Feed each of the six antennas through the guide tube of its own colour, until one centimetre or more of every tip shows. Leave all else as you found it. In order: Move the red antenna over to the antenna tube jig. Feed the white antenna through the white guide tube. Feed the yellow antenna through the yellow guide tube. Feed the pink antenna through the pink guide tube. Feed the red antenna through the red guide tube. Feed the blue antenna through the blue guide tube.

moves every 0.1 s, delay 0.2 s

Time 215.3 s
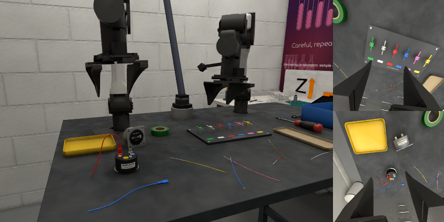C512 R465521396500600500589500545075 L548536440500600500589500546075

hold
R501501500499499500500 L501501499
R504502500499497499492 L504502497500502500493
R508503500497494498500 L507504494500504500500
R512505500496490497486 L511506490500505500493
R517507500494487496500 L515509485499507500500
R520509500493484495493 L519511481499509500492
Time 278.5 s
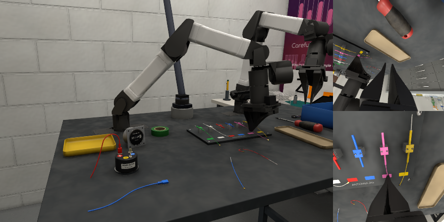C512 R571558434509599492588497548000 L621537442465588467578507437013

R497498505501500501500
R495496509503500501500
R495495512503500502500
R495495511503500502500
R496496509
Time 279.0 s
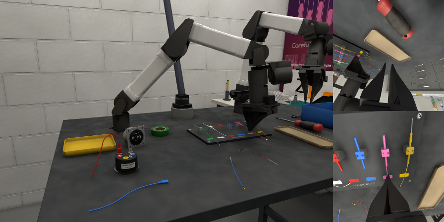C512 R570557436507600494588497548000 L621537442465588467578507437013

R497498506
R498499503501500500500
hold
hold
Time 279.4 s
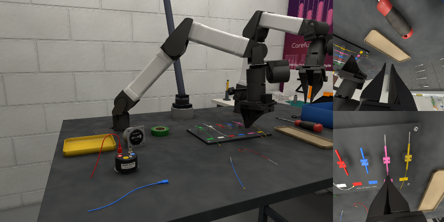C512 R568556439506600495588497548000 L621537442465588467578507437013

R500499501
hold
hold
R500499501501500500510
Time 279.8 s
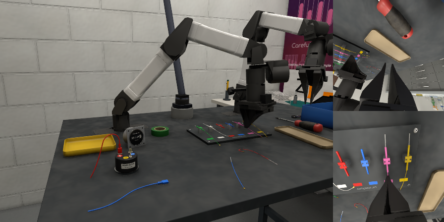C512 R568556439506600496588497548000 L621537442465588467578507437013

R500499501501500500509
hold
hold
hold
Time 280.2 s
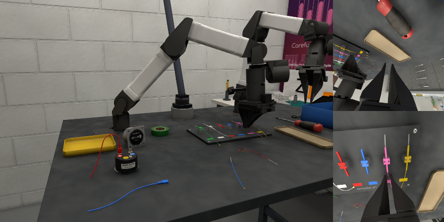C512 R568556439506600496588497548008 L621537442465588467578507437013

hold
hold
hold
hold
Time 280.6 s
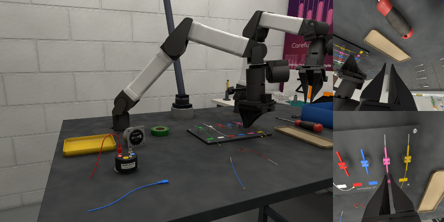C512 R568556439506600496588497548008 L621537442465588467578507437013

hold
hold
hold
hold
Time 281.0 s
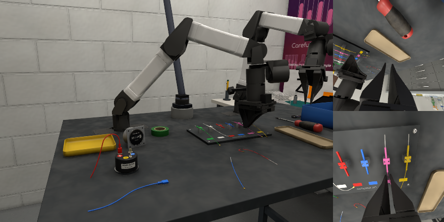C512 R568556439506600496588497548008 L621537442465588467578507437013

hold
hold
hold
R500497500500499500505
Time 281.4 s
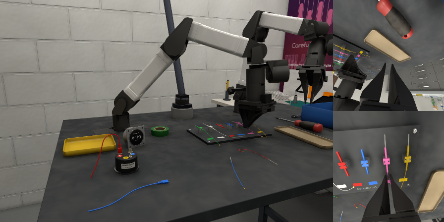C512 R568556439506600496588497548008 L621537442465588467578507437013

R500495498500498500504
R500493496500496500500
R500493495500493500500
R500493493500490500500
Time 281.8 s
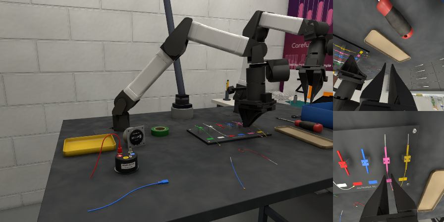C512 R569555438506600496587497549012 L621537442465588467578507437013

R500494491500486500500
R499496489501483501500
R498499489501480501503
R498500489500479500500
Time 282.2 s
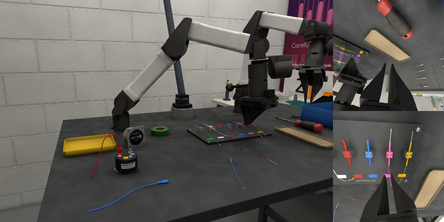C512 R569553436507600497579497561012 L621537442465588467578507437013

R498501489500479500500
R498501488500478500500
R498501488500478500503
R498501488500478500500
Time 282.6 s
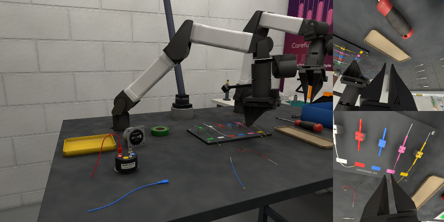C512 R568552431506600499560497580015 L621537442465588467578507437013

R498501489501478500500
R498501489501479500500
R498502489501479500500
R498502488500478500500
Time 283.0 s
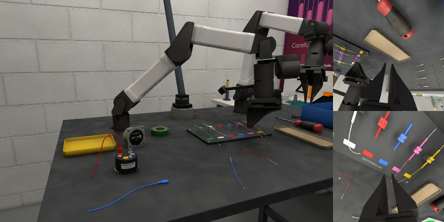C512 R567553427506600501535497594015 L621537442465588467578507437013

R498501489500478500500
R498500489500478500500
R498501489500479500500
R498501489500478500500
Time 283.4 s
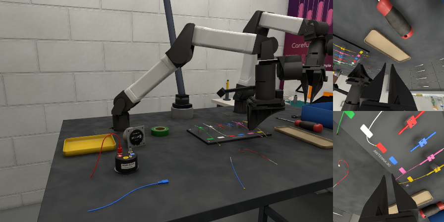C512 R566553423506600503508497600015 L621537442465588467578507437013

R498501489501478500500
R498501488501478500500
R498501488500479500500
R497502488500479500500
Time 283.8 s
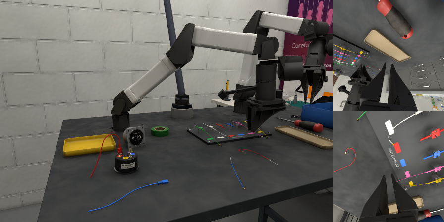C512 R565553418505600505480496598015 L621537442465588467578507437013

R497502489500478501500
R498501489500478500500
R498500489500478500500
R497500489500479500500
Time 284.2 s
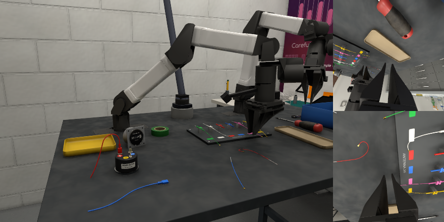C512 R564554414503600505454497588015 L621537442465588467578507437013

R498500489500478500500
R498500488501478500500
R498500488501478500500
R497500488500479500500
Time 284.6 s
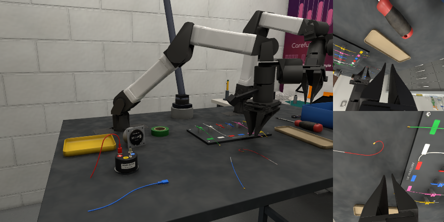C512 R564554410501600506431497572015 L621537442465588467578507437013

R497500489500479500500
R498501489500478500500
R498500488500478500500
R498500488500478500500
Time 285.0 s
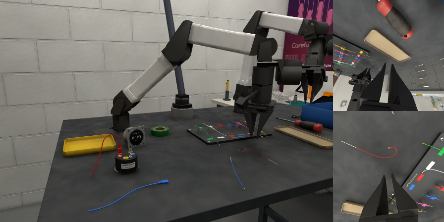C512 R563554405500600507414496551015 L621537442465588467578507437013

R498500488500479500500
R498501488500479500500
R498500489499480500500
R498500490499483500500
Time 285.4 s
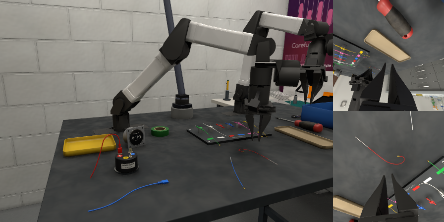C512 R562555401498600506403496524015 L621537442465588467578507437013

R498500491500486500500
R499500494500489500500
R499500495500492500500
hold
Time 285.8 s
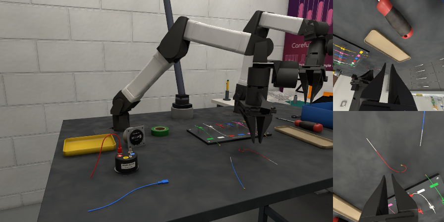C512 R561555398496600506400496503015 L621537442465588467578507437013

hold
hold
R499504499
R498510499500499500500
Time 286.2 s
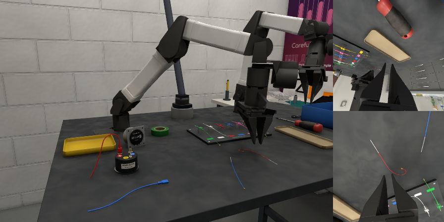C512 R561555397496600506400496499015 L621537442465588467578507437013

R498516499
R498517499501499500500
R499515499
R499510499
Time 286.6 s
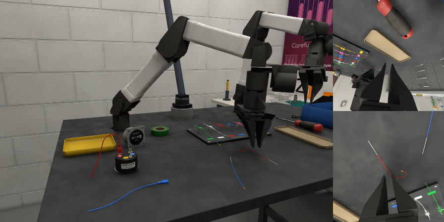C512 R560559396496600506400496498015 L621537442465588467578507437013

R500506500
R500505500
R500505500500499500494
hold
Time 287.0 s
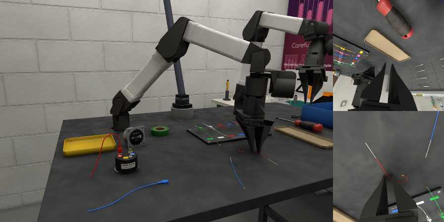C512 R560562396496600506400496498015 L621537442465588467578507437013

hold
hold
R501505500501500500497
hold
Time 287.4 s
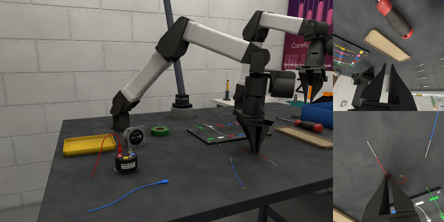C512 R560562396496600506400496497008 L621537442465588467578507437013

R501504500500500500505
hold
hold
R501505500501500500500
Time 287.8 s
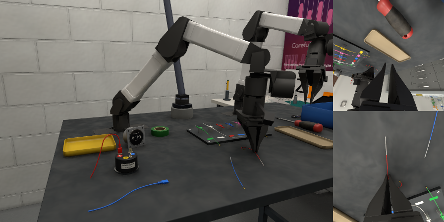C512 R560562396496600505400496497003 L621537442465588467578507437013

hold
hold
R502504500501500500495
hold
hold
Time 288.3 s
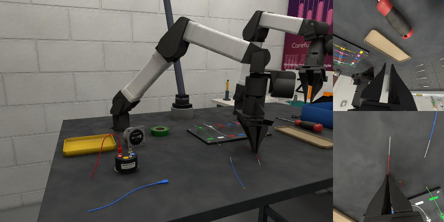C512 R560562396496600506400496497000 L621537442465588467578507437013

R500504500500500500500
hold
hold
hold
